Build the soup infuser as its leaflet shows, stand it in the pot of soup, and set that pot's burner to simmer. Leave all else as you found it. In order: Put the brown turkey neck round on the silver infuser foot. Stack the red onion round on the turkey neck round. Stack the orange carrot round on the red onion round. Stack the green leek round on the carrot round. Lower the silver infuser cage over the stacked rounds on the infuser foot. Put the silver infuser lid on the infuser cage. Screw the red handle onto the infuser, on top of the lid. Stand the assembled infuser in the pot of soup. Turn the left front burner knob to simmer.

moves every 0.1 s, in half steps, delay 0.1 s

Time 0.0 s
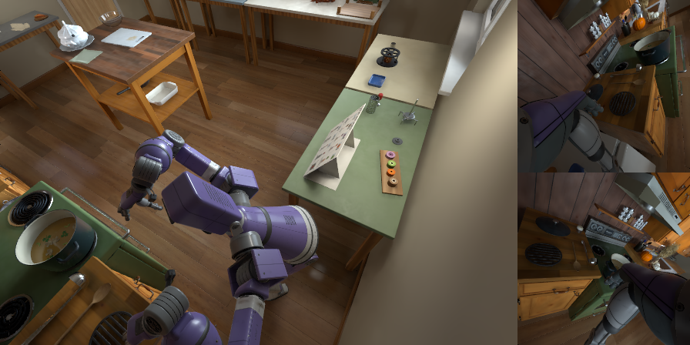C554 R379688350500600500403500474096t515488623i521606624m504606625r487607622e392677421 L412689263500600500596500527096t515512623i521394624m504394625r487393622e468694229

hold
R500494500e495502496 L500496500
R502482501e485500487 L502484501e504484501
R502470501e482490484 L502468501e504470501
R502456501e492472487 L502454501499500502500e503458503
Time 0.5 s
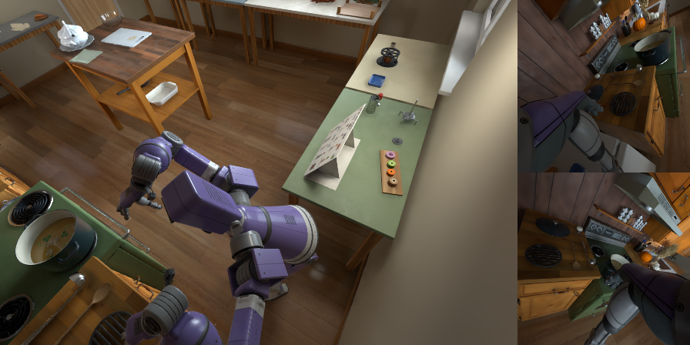C554 R379684350500600500404500474096t515488623i521606624m504606625r487607622e390676419 L413685263500600500596500527096t515512623i521394624m504394625r487393622e468690229

R502446501499500502500e501460490 L502446501e498452506
R502448501e506458496 L502450501e498454506
R500456500e505460497 L500456500e501458504
R500462500e504462499 L500460500e501460503
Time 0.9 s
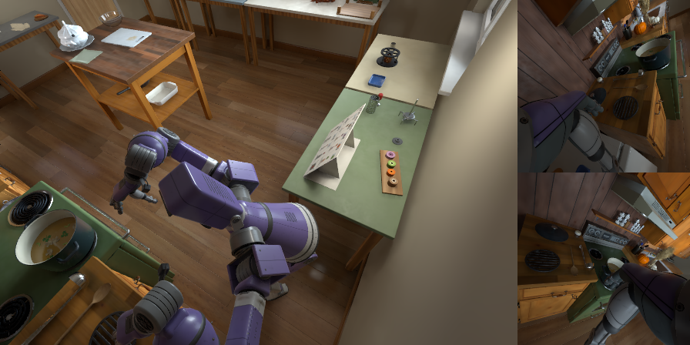C554 R379673350499600500403499474096t515488623i521606624m504606625r487607622e391667418 L413674264499600500596501527096t515512623i521394624m504394625r487393622e468681230

R500460500e504460499 L500460500e501460503
R500458500e504458499 L500458500e501458503
R500456500e505458497 L500456500e501456503
R498460499e503462497 L498458499e501460503
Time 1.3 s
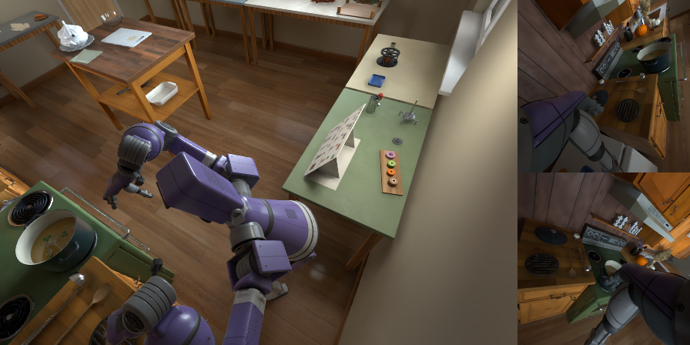C554 R379664350499600500404499474096t515488623i521606624m504606625r487607622e392659418 L413664264499600500596501527096t515512623i521394624m504394625r487393622e468671231

R498466499e502464501 L496468499e502464501
R496482499501500498500e501474504 L496482499501500498500e507474498
R496498499 L496496499e505490497
hold
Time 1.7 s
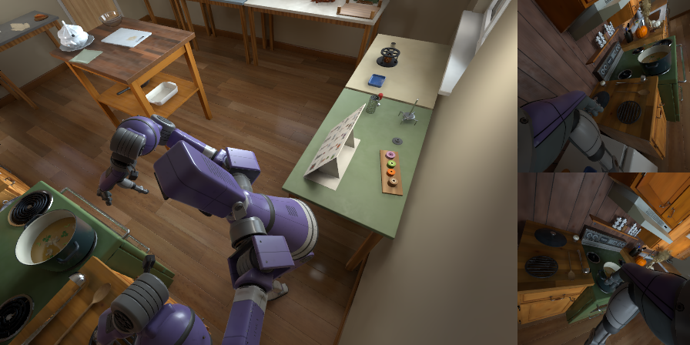C554 R379660350500600500404500474096t515488623i521606624m504606625r487607622e392653418 L412660263500600500596500527096t515512623i521394624m504394625r487393622e469666231

L500500500
hold
hold
R499504515499500502500e508500521
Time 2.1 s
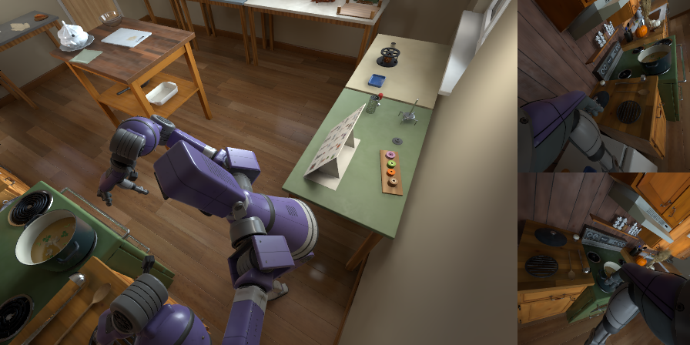C554 R379660350500600500404500474096t515488623i521606624m504606625r487607622e392653418 L412660263500600500596500527096t515512623i521394624m504394625r487393622e469666231

R498512533e518502548
R499522556499500504500e529508572
R499530573498500508500e531524586
R500536584498500508500e530542590
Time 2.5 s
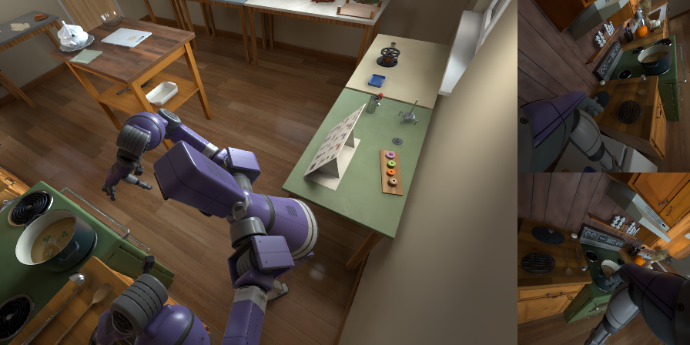C554 R378665361496600499404496474096t515488623i521606624m504606625r487607622e397656432 L412660263500600500596500527096t515512623i521394624m504394625r487393622e469666231

R498538590498500508500e532554588
R497540594498500508500e542562591
R497538594499500508500e551564588
R497540594499500508500
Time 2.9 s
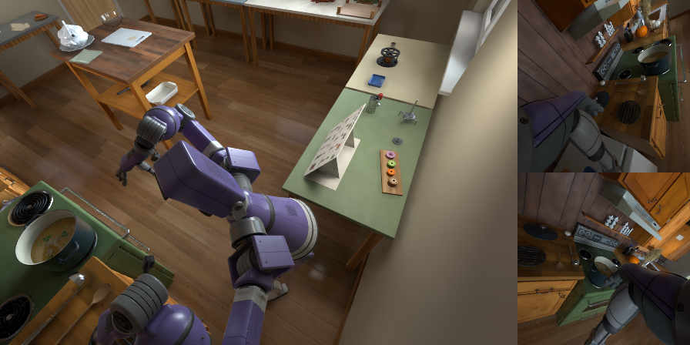C554 R378673380490599497404490474096t515488623i521606624m504606625r487607622e407669452 L412660263500600500596500527096t515512623i521394624m504394625r487393622e469666231

R499538592498500508500
R499536586498500506500
R499532575500500506500
R499524556500500506500
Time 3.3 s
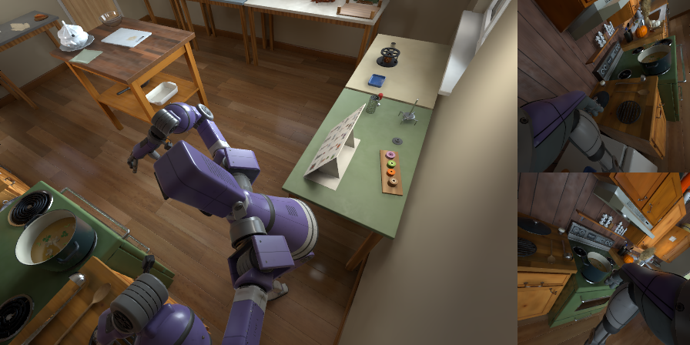C554 R377681399485599496405484474096t515488623i521606624m504606625r487607622e422683466 L412660263500600500596500527096t515512623i521394624m504394625r487393622e469666231

R499516535
R499508516
R498502506
hold
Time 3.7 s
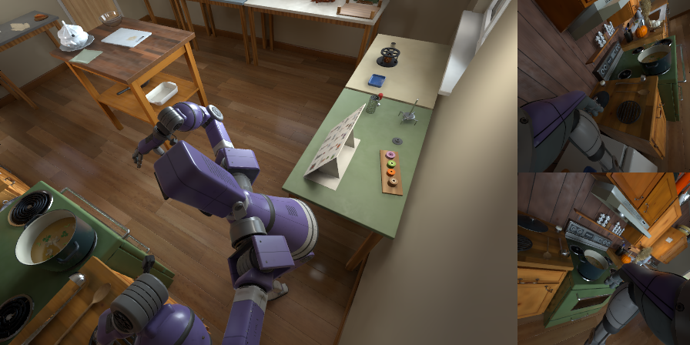C554 R377683404483598496405483474096t515488623i521606624m504606625r487607622e428687469 L412660263500600500596500527096t515512623i521394624m504394625r487393622e469666231

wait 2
Li499500500m500507500r500502500
Li497500500m500533494r500520501
Li495500500m501556473r501552487
Li495500500m502551457r502563457
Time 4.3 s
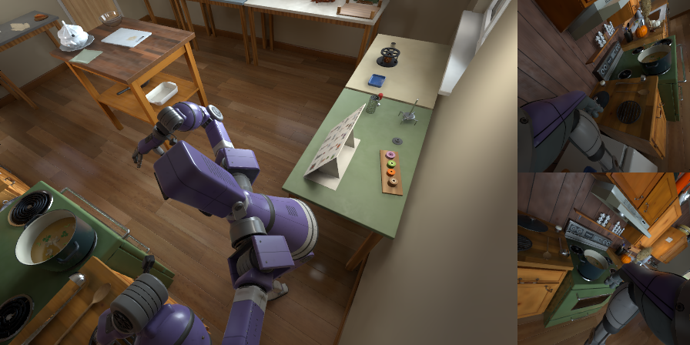C554 R377683404483599496405483474096t515488623i521606624m504606625r487607622e428687469 L412660263500600500596500527092t515512623i519394624m504416623r487406623e469666231

Lm502528460r502543447
Lm501508478r502515460
Lm501503491r501502486
Lm500501494r500500495
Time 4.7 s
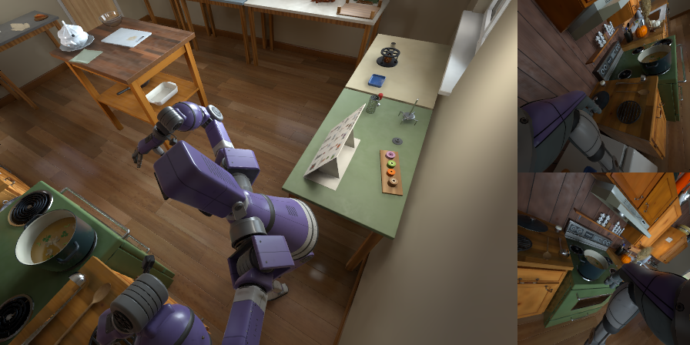C554 R377683404483599496405483474096t515488623i521606624m504606625r487607622e428687469 L412660263500600500596500527072t515512623i515395624m506456579r490460570e469666231

Lm500500496r500499497
hold
B501498503
B503493511
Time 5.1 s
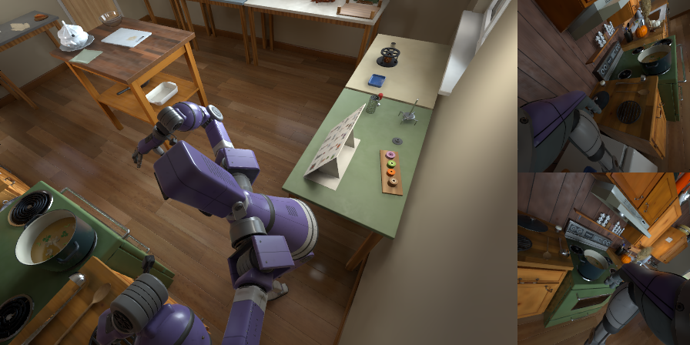C554 R377683404483599496405483474096t515488623i521606624m504606625r487607622e427687469 L412660263500600500596500527072t515512623i515395624m506456574r490460566e469666231

B506486520
B509480528
B511475536
B513472542
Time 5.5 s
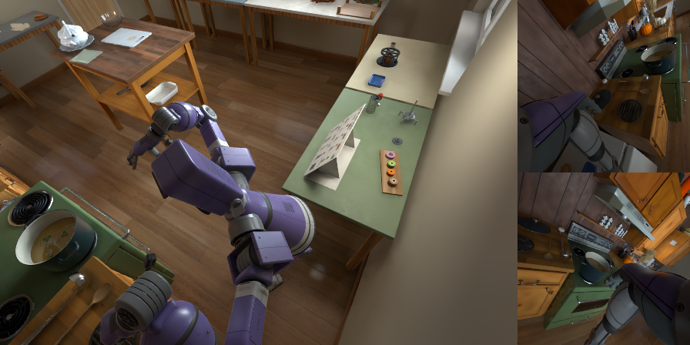C554 R369683402484599495407483467096t515488623i521606624m504606625r487607622e412687470 L414660264500600500594500533072t515512623i515395624m506456574r490460566e473666237

B515469547
B516467550
B516466551
B516465551
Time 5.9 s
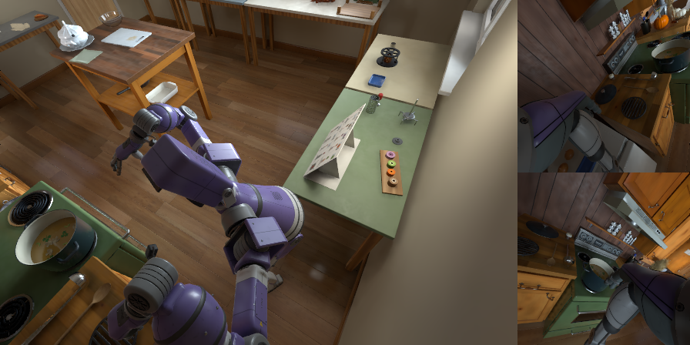C554 R353683397485599493413483454096t515488623i521606624m504606625r487607622e385686470 L417660267500600500589500546072t515512623i515395624m506456574r490460566e480666248

B515467549
B514469546
B513473541
B511478534
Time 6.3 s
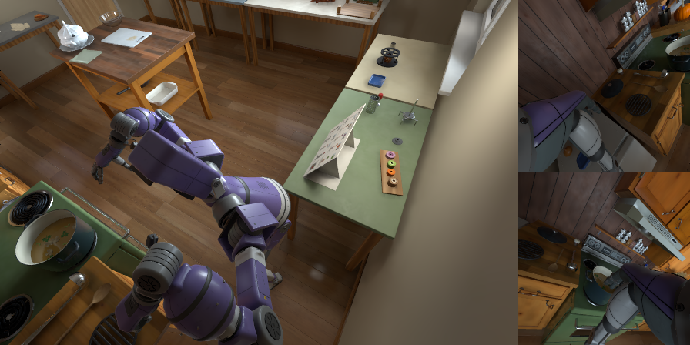C554 R338683389486599490420483442096t515488623i521606624m504606625r487607622e360686466 L420660270500600500581500559072t515512623i515395624m506456574r490460566e485666260

B508482527
B505487518
B502494509
B499497505
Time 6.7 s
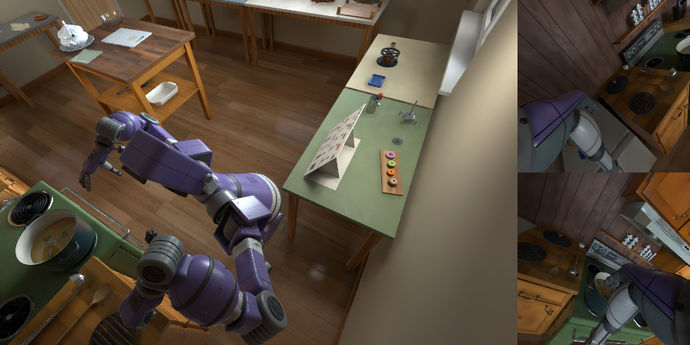C554 R330684384487599489425483436096t515488623i521606624m504606625r487607622e349686464 L421660271500600500576500564072t515512623i515395624m506456574r490460566e487666265

B496493511
B492485523
B488477534
R497502510498500499500 B485471541
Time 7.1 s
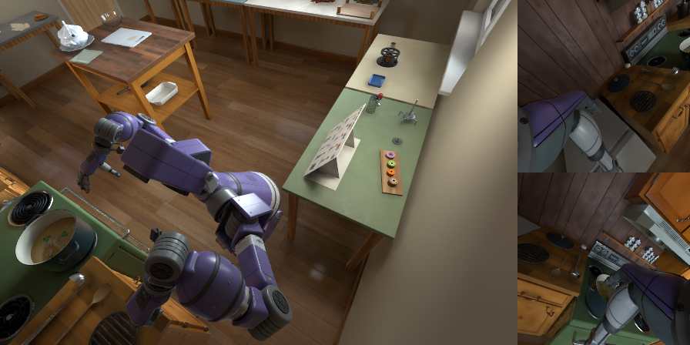C554 R330683382487599489428483433096t515488623i521606624m504606625r487607622e343686464 L426660274500600500573500568072t515512623i515395624m506456574r490460566e493666274

B484467547
R500500500 B483467549
B484469546
B485471543
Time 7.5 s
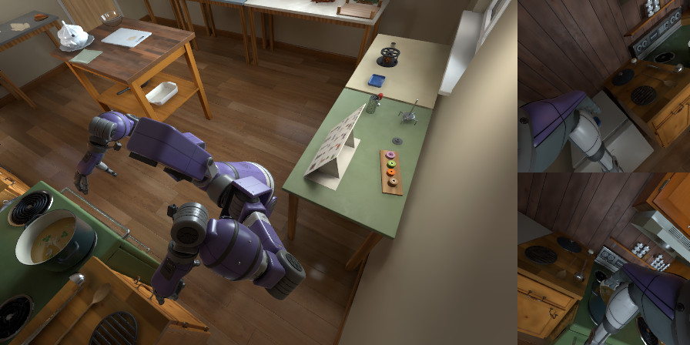C554 R327683382489598487438483424096t515488623i521606624m504606625r487607622e329687464 L437660288500600500563500578072t515512623i515395624m506456574r490460566e504666297

B488476535
B491482526
B495490515
B496497508
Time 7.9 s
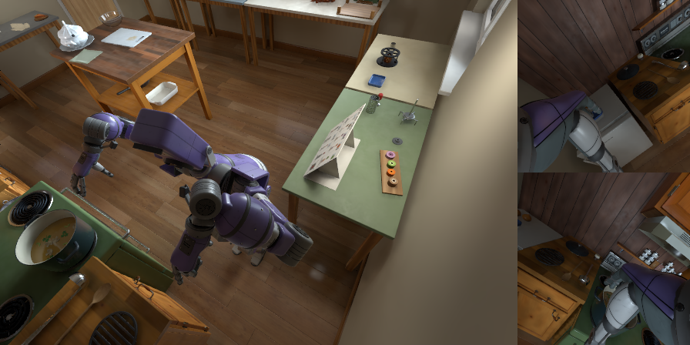C554 R325683381491598485446483418096t515488623i521606624m504606625r487607622e320687462 L444660298500600500555500583072t515512623i515395624m506456574r490460566e509666311

B490498514
B478494529
B466488546
B456484559
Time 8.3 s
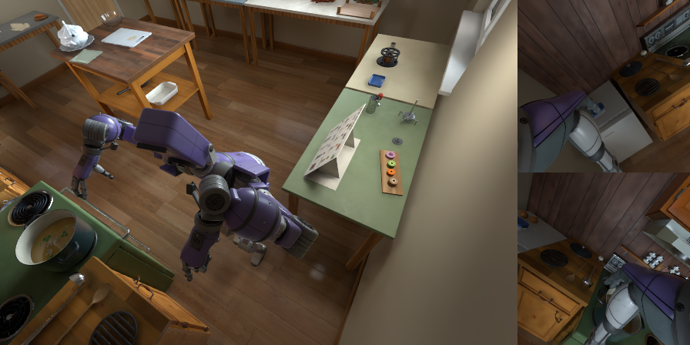C554 R329684378491599486451483414096t515488623i521606624m504606625r487607622e319687461 L453661303500600501550499587072t515512623i515395624m506456574r490460566e519666325

B451482565
B450482567
B451482566
B456484561
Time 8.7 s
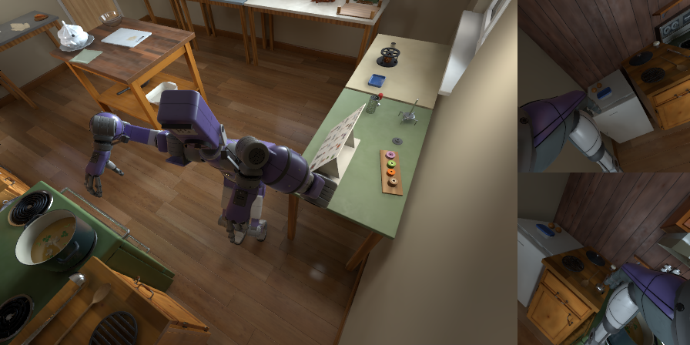C554 R342683381494599484469483407096t515488623i521606624m504606625r487607622e316687459 L479660332500600500532500595072t515512623i515395624m506456574r490460566e539666365

B464487549
B475492535
B487496518
B494501510
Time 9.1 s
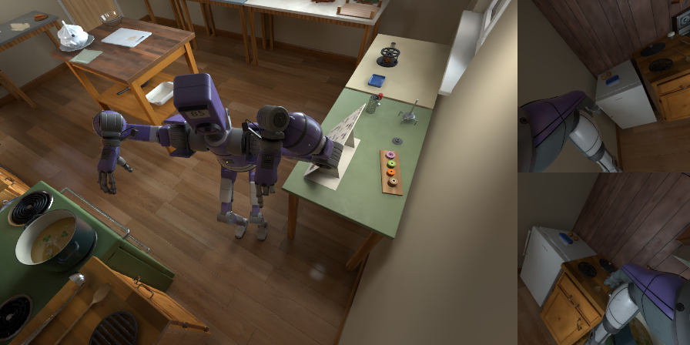C554 R351683384497598483482482403096t515488623i521606624m504606625r487607622e315687457 L492660353500600500519500598072t515512623i515395624m506456574r490460566e547666389

B489507516
B477513532
B465519549
B456522561
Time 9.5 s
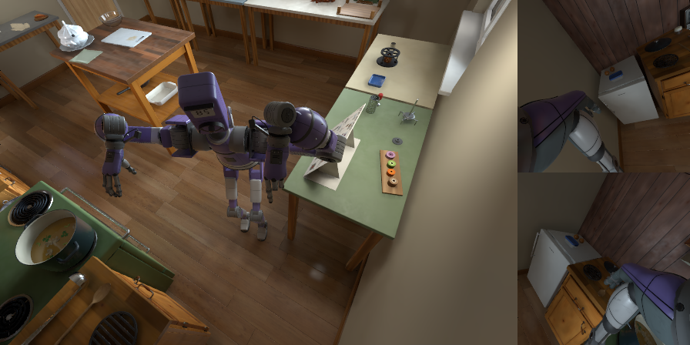C554 R360684381498599483488483402096t515488623i521606624m504606625r487607622e322687453 L504660361500600501512499599072t515512623i515395624m506456574r490460566e559666406

B452524566
B451524567
B454523564
B462519554
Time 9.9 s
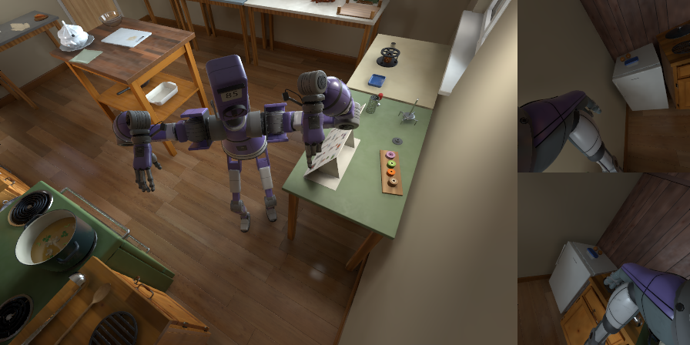C554 R391683386501599483508483402096t515488623i521606624m504606625r487607622e338687448 L535660395500600500492500600072t515512623i515395624m506456574r490460566e580666449

B469516543
B481510527
B493504510
B499504507
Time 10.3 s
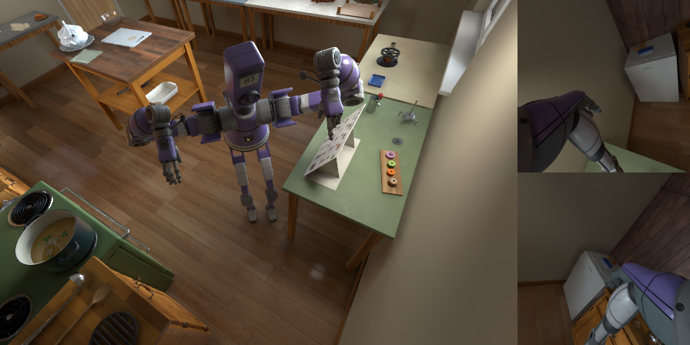C554 R407683392503598483519482403096t515488623i521606624m504606625r487607622e346687447 L550660417500600499481500598072t515512623i515395624m506456574r490460566e586666470

B498509513
B494517523
B491524532
B489529539
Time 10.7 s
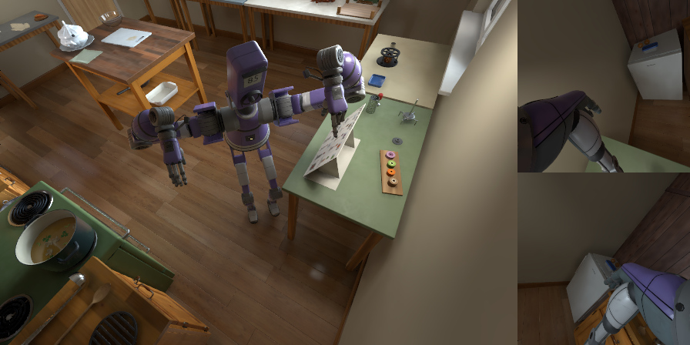C554 R416684391504599483524483404096t515488623i521606624m504606625r487607622e355687443 L557660422500600500476500597072t515512623i515395624m506456574r490460566e593666481

B488532543
B487533545
B487533546
B487531544
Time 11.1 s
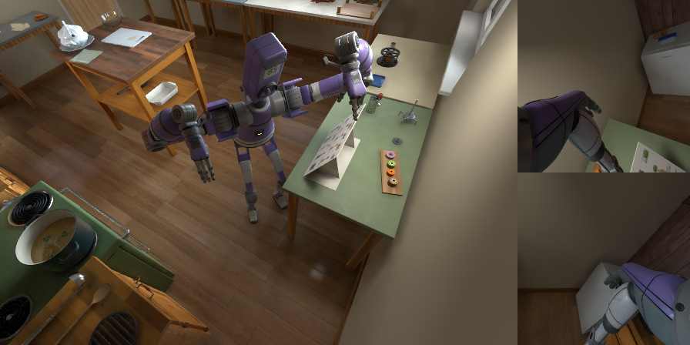C554 R442684393506599484536483408096t515488623i521606624m504606625r487607622e375687437 L578660443500600500464500593072t515512623i515395624m506456574r490460566e607666506

B489528539
B491524533
B493518525
B496511515
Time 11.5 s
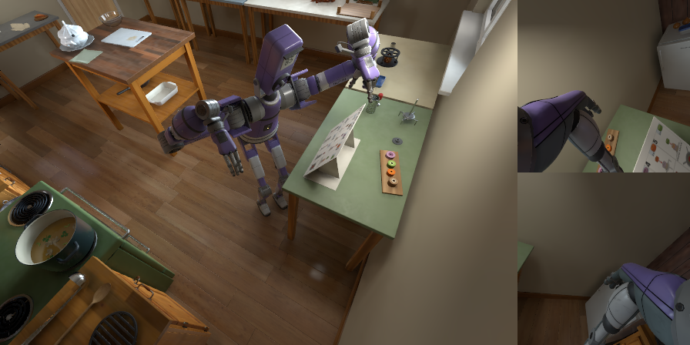C554 R464683399508598485546483413096t515488623i521606624m504606625r487607622e391687434 L594660464500600500453500588072t515512623i515395624m506456574r490460566e614666527

B499505507
B501503504
B502506508
B504512515
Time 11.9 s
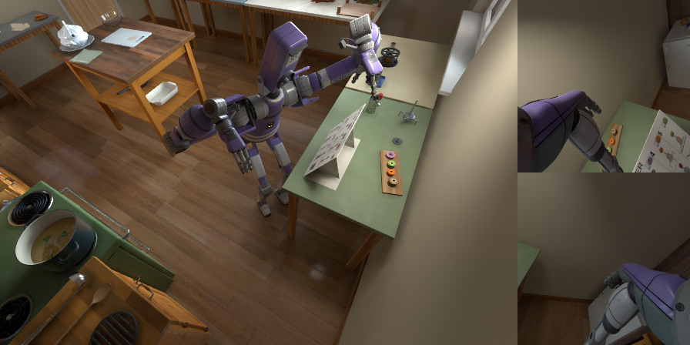C554 R469684399509598485548483414096t515488623i521606624m504606625r487607622e395687433 L597660467500600500451500587072t515512623i515395624m506456574r490460566e616666531

B505517522
B506522527
B507526532
B508529536
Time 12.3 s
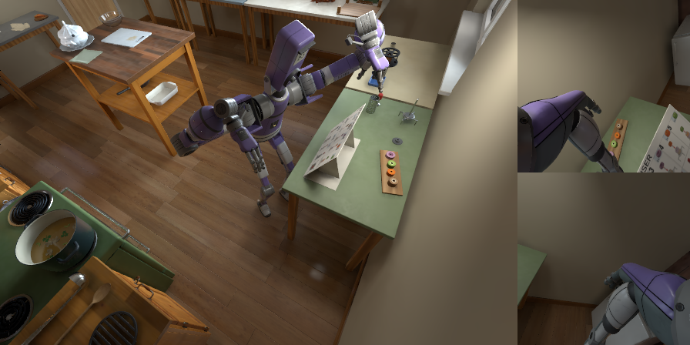C554 R485683400510598486554483418096t515488623i521606624m504606625r487607622e411687428 L608660477500600500445500584072t515512623i515395624m506456574r490460566e623666543

B508532540
B509535544
B510536546
B510538548
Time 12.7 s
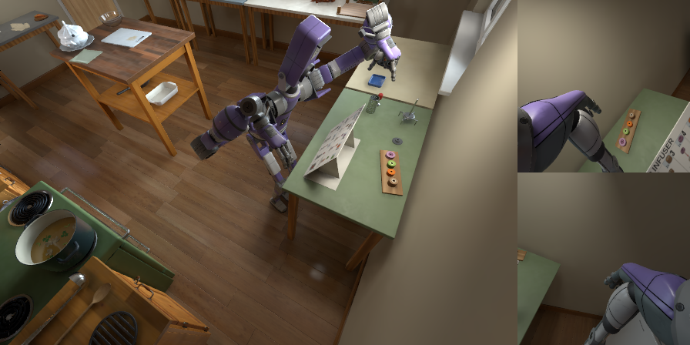C554 R514683404511598487564483425096t515488623i521606624m504606625r487607622e438687422 L626660496500600500435500576072t515512623i515395624m506456574r490460566e633666564

B509537546
B509537547
B510536546
B509535543
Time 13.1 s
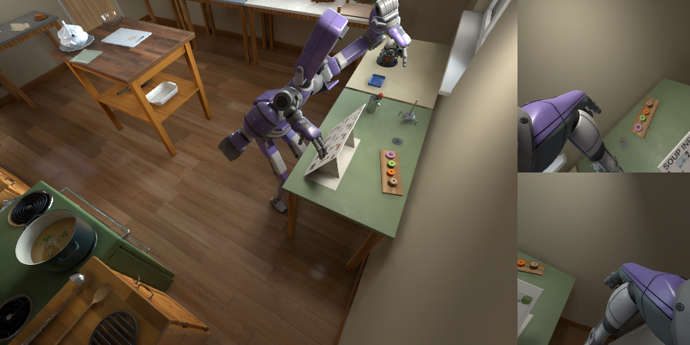C554 R546683413513598489574483435096t515488623i521606624m504606625r487607622e467687420 L644660520500600500425500566072t515512623i515395624m506456574r490460566e641666588

B509532539
B508527535
B507524531
B505520526
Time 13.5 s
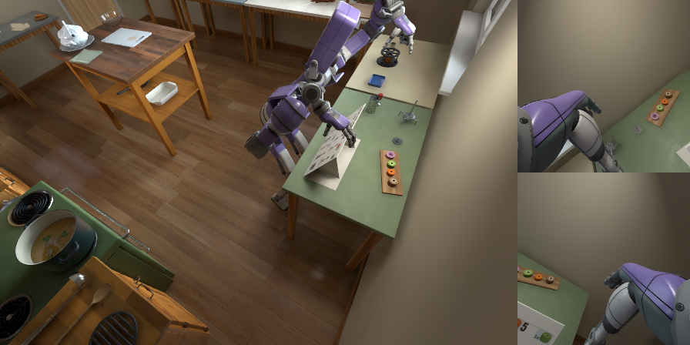C554 R571683424514599490581483444096t515488623i521606624m504606625r487607622e491687421 L656660541500600500418500557072t515512623i515395624m506456574r490460566e645666607

B504516521
B503511514
B502506507
hold
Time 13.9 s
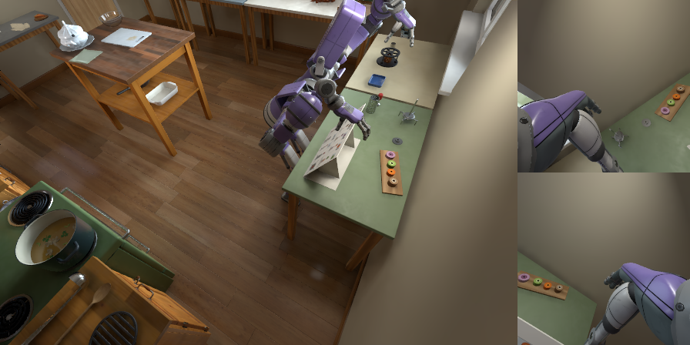C554 R582683430515599491584483449096t515488623i521606624m504606625r487607622e500687422 L661660552500600500415500552072t515512623i515395624m506456574r490460566e646666615

hold
hold
hold
hold
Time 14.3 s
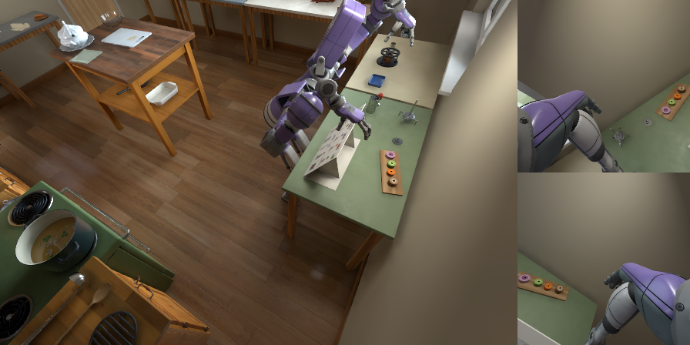C554 R582683429515598491584483449096t515488623i521606624m504606625r487607622e500687422 L660660551500600500415500552072t515512623i515395624m506456574r490460566e646666615

hold
hold
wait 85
L496512486t500496501i500510502
L489524469497502501500t500490502i500516502
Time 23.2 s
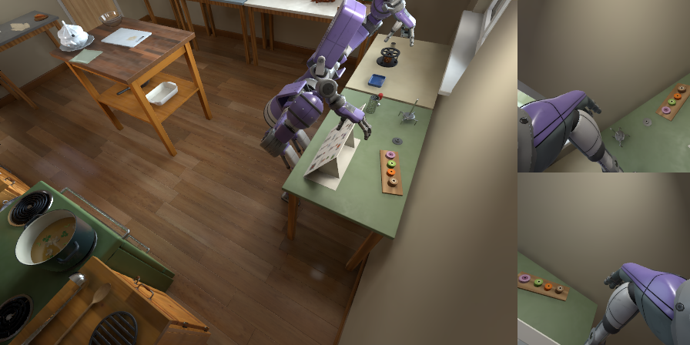C554 R582683430515598491584483449096t515488623i521606624m504606625r487607622e500687422 L660660551500600500415500552072t515512623i515395624m506456574r490460566e646666615

L483538450494502504500t500489501i500516501
L477550434494502504500t500487500i500510500
L476560425494504504500t500490500i500504500
L473564420492504506500t500495500i500507500
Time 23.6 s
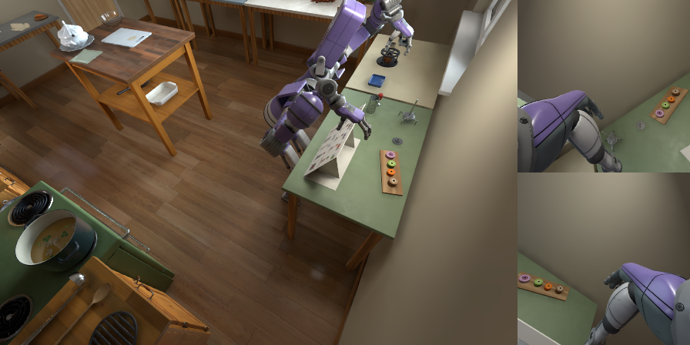C554 R582683430515598491584483449096t515488623i521606624m504606625r487607622e500687422 L656670539498600497416500554048t515498625i515413625m506456574r490460566e649668611

L472564417492504506500t501478499i502524497m500500497r500500498e519504468
L472564417492504506500t500497500i500502500m500500499r500501500
L473564420492504504500t500501500i500492500m500500501
L472566417492504506500t499509500m500500502r500500501
